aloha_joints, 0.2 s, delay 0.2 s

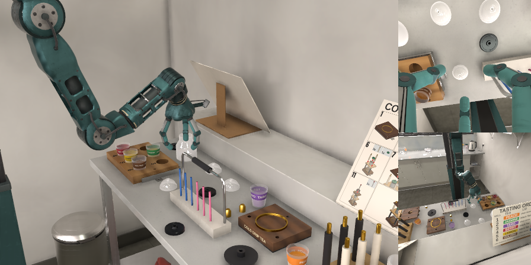R joints -2 13 107 28 -88 139, 490 66 161, 5 0 -100, -65 -76 -3, 71, tips 0 -44 152, 38 22 152, -38 22 152. Torso joints 781. Base. Camera -163 -1163 736, 47 81 -36, 86 -51 -3
[-0.035, 0.218, 1.874, 0.491, -1.532, 2.423, 0.48, 0.000, -0.044, 0.152, 0.038, 0.022, 0.152, -0.038, 0.022, 0.152, 0.781, 0.000, 0.000, 0.000]

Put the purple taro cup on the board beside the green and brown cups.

[0.201, 0.432, 1.673, 0.586, -1.650, 2.293, 0.48, 0.000, -0.044, 0.152, 0.038, 0.022, 0.152, -0.038, 0.022, 0.152, 0.781, 0.000, 0.000, 0.000]
